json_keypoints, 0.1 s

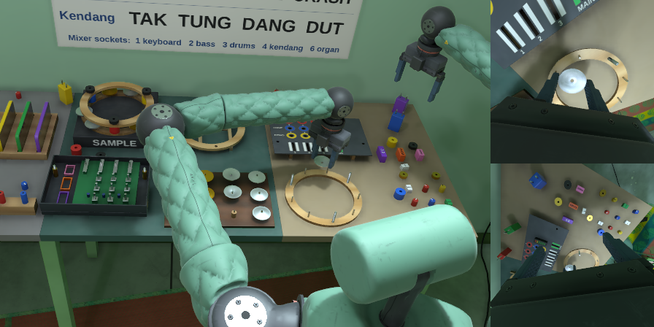R 922 -173 281, 0 0 -100, -68 -73 0, 110. L 786 57 75, -1 0 -100, -55 -83 0, 50. Base. Camera -487 272 1166, 74 1 -67, 10 -99 10
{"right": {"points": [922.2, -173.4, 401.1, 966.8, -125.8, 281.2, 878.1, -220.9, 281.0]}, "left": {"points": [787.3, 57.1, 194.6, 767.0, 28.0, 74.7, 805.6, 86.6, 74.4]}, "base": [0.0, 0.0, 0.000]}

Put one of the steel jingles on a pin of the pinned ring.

{"right": {"points": [922.1, -173.1, 401.3, 966.7, -125.7, 281.4, 878.0, -220.8, 281.3]}, "left": {"points": [807.1, 34.2, 182.2, 789.7, 8.4, 62.2, 824.5, 60.0, 62.2]}}
